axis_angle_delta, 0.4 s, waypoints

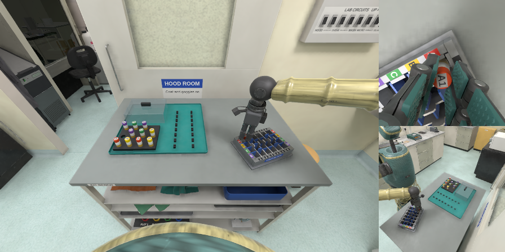R 642 -153 84, 1 0 -100, 97 -24 1, 19. Head 11 42. Camera 133 15 554, 73 14 -66, 19 -98 0

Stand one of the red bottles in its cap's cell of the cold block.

position: 0.0 0.0 -0.5; rotation: 0.15 -0.11 -0.98 0.3; gripper: 1.6
head: 0.1 0.0
